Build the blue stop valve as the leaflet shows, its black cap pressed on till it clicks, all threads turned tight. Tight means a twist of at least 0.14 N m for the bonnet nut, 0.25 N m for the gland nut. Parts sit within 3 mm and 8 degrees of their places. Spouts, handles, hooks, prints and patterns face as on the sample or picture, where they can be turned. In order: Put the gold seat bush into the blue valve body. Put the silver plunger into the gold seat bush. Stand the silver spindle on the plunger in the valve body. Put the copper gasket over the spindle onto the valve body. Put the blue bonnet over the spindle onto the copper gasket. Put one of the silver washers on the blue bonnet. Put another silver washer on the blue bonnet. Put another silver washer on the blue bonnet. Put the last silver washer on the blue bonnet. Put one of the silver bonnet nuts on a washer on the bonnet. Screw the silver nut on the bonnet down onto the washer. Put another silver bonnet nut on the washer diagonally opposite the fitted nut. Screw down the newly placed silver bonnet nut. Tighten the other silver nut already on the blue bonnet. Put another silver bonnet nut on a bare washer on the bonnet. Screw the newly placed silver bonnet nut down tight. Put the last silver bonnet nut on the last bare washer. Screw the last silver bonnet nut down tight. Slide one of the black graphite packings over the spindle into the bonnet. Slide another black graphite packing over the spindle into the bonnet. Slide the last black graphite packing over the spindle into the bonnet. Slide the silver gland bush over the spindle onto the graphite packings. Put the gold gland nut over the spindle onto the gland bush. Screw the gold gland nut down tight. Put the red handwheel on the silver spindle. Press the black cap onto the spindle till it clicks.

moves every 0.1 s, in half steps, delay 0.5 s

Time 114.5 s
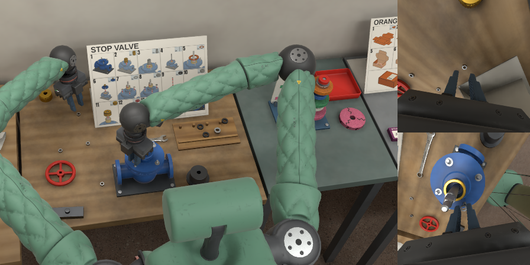C552 R485875506500600500578500437015e603796544 L429903581517598487563500578025e378820471

hold
R504500498
R504504498
R504506498
R502508498
R502508498
R502508498
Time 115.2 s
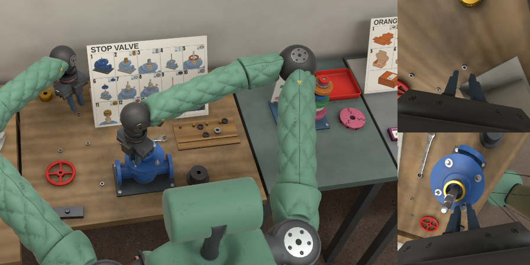C552 R486875506500600500578500437015e603796544 L429903581517598487563500578025e378820471

R504506499
R504508499
R502508500
R502508500
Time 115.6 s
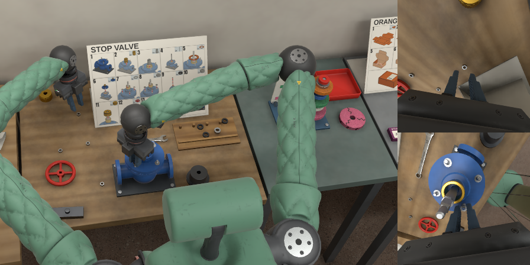C552 R486877506500600500578500437015e603797544 L429903581517598487563500578025e378820471

R502508500
R502508498
R502506498
hold
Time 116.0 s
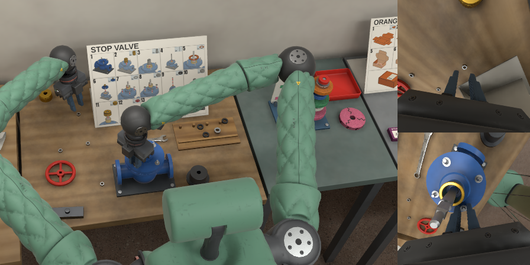C552 R486879506500600500578500437015e603799545 L429903581517598487563500578025e378820471

hold
R502498498
hold
hold
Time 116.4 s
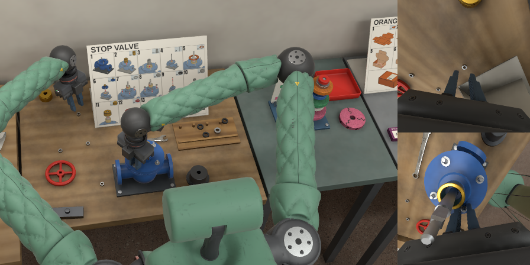C552 R486881506500600500578500437014e602800545 L430903581517598487563500578025e378820471

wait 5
R502498498500500500510
R502498500500500500509
hold
hold
hold
hold
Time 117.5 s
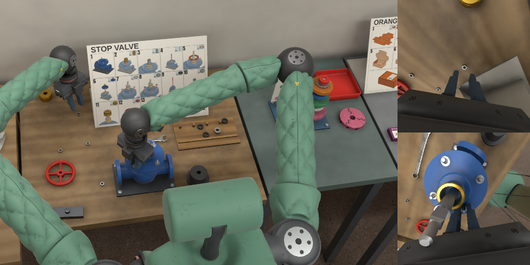C552 R486881506500600500578500437014e602800545 L429903581517598487563500578025e378820471

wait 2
L502508498
L502520498500502500500
L502534498
L502536500500502500500
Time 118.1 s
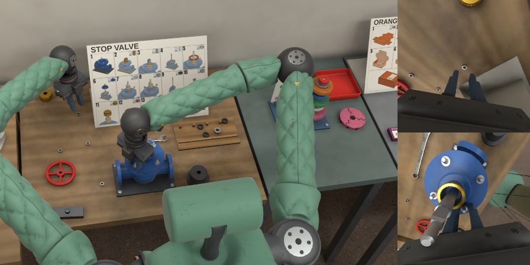C552 R486881506500600500578500437023e602800545 L429903581517598487563500578025e378820471

L502530500
R504498498 L502520498
L502510498
hold
hold
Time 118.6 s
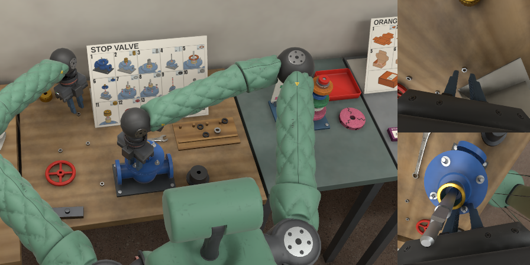C552 R486881506500600500578500437023e602800545 L429910581517598486564500577025e379823472

hold
L502496498500500500475
hold
hold
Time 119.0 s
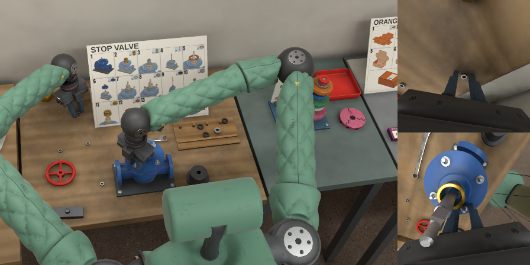C552 R486881506500600500578500437023e602800545 L429913581517598486564500577025e379825472

hold
hold
hold
R502478498 L502478498
R502456498 L504458498
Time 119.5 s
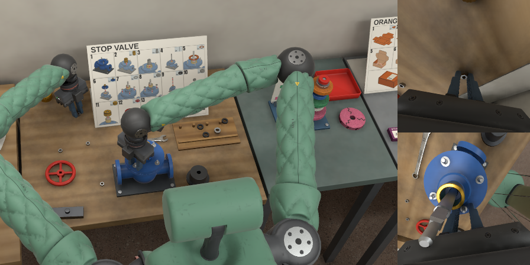C552 R486881506500600500578500437023e602800545 L429913580517598486564500577012e379825472

R512438496 L505436489e504476501
R524434495 L505428479500498502500
R543438492 L508422467501488504500
R563454490 L512428454499474506500
R581470488 L513436442497452510500
R597480485e598504481 L515442431498434512500e477452461
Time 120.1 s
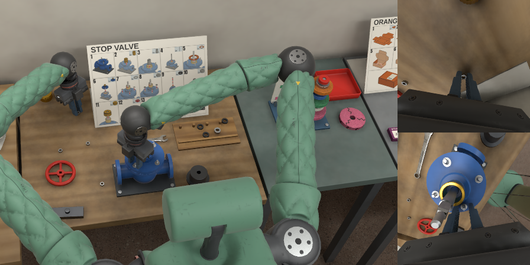C552 R486876506500600500578500437023e604796544 L430908580517598486564500577012e378822471

R606490490e610510476 L518454419498428512500e474452453
R611494502e619520471 L519458409500426512500
R613498520e627534466 L522466402500424512500
R614500540e632538457 L527470400501420510500
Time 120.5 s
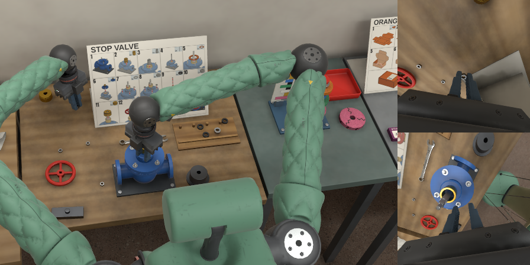C552 R496865505500600501578500437023e617792541 L431893573515598489553502585012e373812463

R608500559e627542451 L538472402501416510500
R602498572e614544449 L544470406503414508500
R591498579e597538451 L553470412505414505500
R581500580e579534456 L560470418507416505500
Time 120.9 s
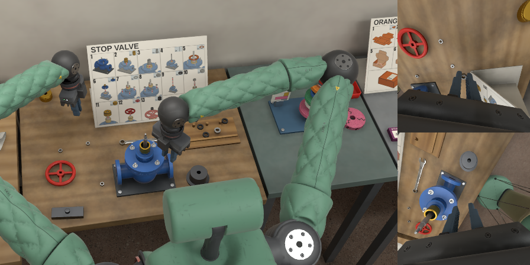C552 R520863505500600500578501437023e642794534 L435883553509599496497505600012e366801450

R570498576e560526462 L569472423506414503500
R557498567 L576470430506416501500
R541496551 L583470439508420501500
R527498535 L586472445508428501500
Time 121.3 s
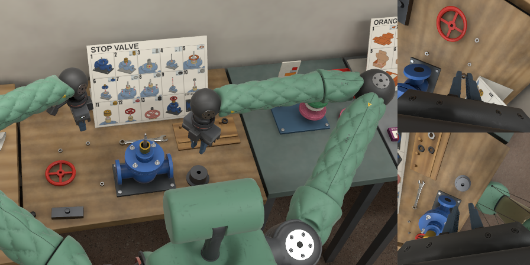C552 R539863517500600500578500437023e667802523 L442879536505600502447501585012e362791439

R512498517 L584476449508438499500
R502498504 L583478453508444497500e550452540
R498496496500500500500 L573486458510448497500e551456540
L564490464510448497500e549460536
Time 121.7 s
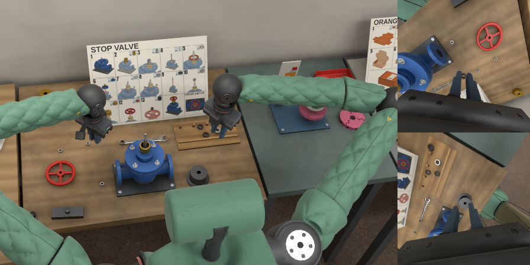C552 R553863532500600500578500437023e678807516 L457873521499600508409496540012e367781438

L549496470509448495500e545472533
L537500477509452495500
L526510483507462495500
L517520488504472498500
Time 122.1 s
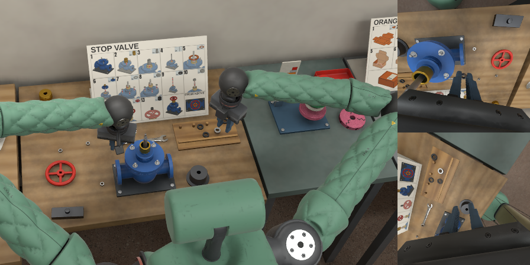C552 R555863536500600500578500437023e679807515 L475869512495599513400495498012e377770445

L507522493
L503520496
L500510498502500500500
L500502498
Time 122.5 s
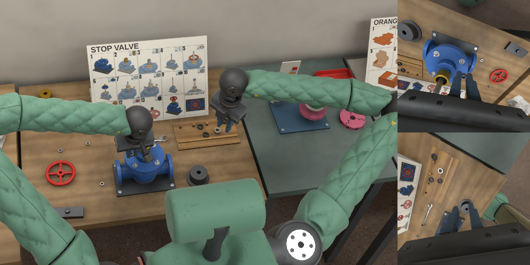C552 R555863536500600500578500437023e679807515 L485869506492598518408499461012e384764450

hold
hold
hold
hold
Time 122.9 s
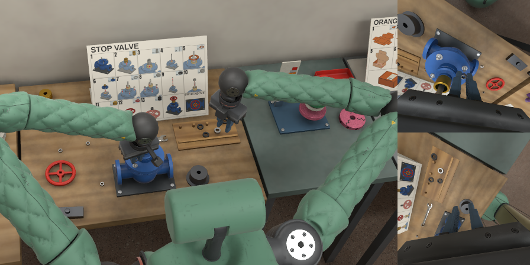C552 R555863536500600500578500437023e679807515 L486873506491598518411500455012e386765453

R496498497 L496498497
L494498497
R496498497
hold
hold
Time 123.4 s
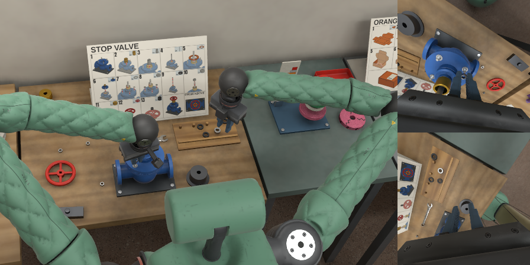C552 R555863536500600500578500437023e679807515 L486874506491598519411500455012e386765453

hold
hold
hold
hold
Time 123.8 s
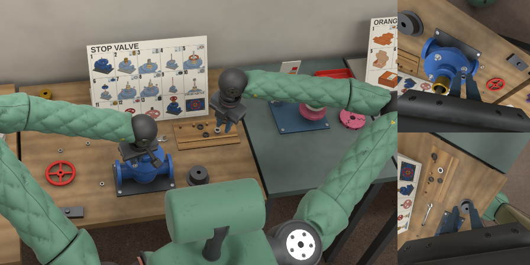C552 R555864535500600500578500437023e679807515 L486874506491598519411500455012e385765452

L499500496
L498504496
L498506496
L498508498
L500508498
L500508498
L500506498e505506509
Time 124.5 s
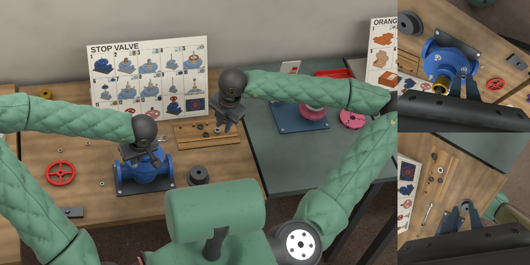C552 R555864535500600500578500437023e679807515 L486874505491598519411500455012e385766453

L498506498e505506509
L498506496
L498508496
L498508498
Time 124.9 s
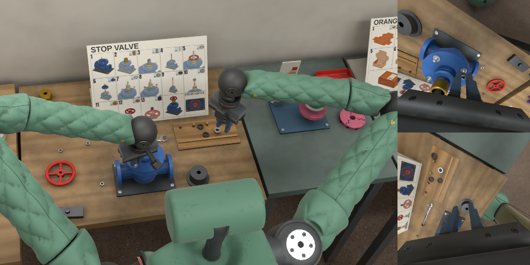C552 R555864535500600500578500437023e679807515 L486876506491598519411500455012e385767454

hold
hold
hold
L496496497500540500500
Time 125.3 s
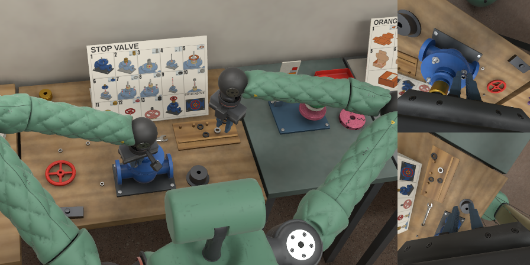C552 R555864535500600500578500437023e679807515 L486878505491598519411500455012e386767454

L496496497500580500500e463530481
L494496497500600500500
L494496497500602502500e458538475
L494496499502600502500
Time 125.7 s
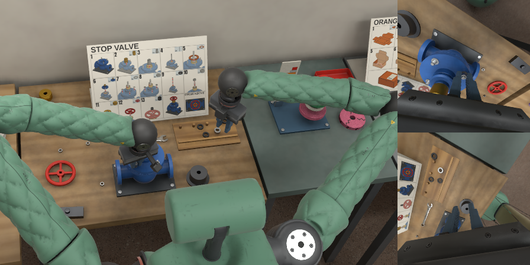C552 R555864535500600500578500437023e679807515 L486879505491598518411500455012e386768455

L496496499502598502500e463540481
L496496499502596502500
L496496499502596500500e477540493
L496496499502598500500
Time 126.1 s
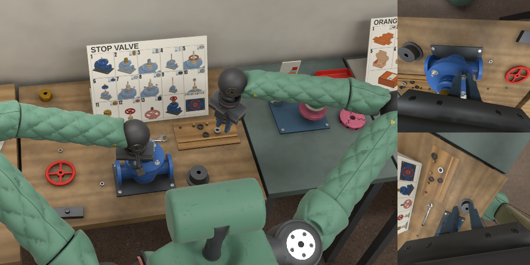C552 R555864535500600500578500437023e679807515 L486879505504598520401501516012e377774449

L496496499502598502500
L496496499502598502500e492542515
L496496499502584500510
L496496499502552500508
